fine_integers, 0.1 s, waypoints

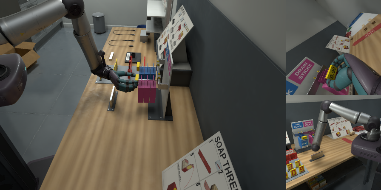R 615 -25 200, 93 -37 1, -37 -93 0, 46, tips 15 17 124, 21 78 125, 4 78 126, -13 70 122, -27 72 109. Camera 382 -717 702, 29 72 -63, 94 -34 4
61490,-2465,19973,20011,-3813,20234,4571,1505,1725,12448,2145,7783,12545,382,7809,12567,-1253,7043,12196,-2741,7239,10945

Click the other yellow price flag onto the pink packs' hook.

61359,-2403,19973,20021,-3833,20371,5752,1510,923,12448,2150,8572,12547,383,8588,12569,-1254,8064,12197,-2744,8157,10947
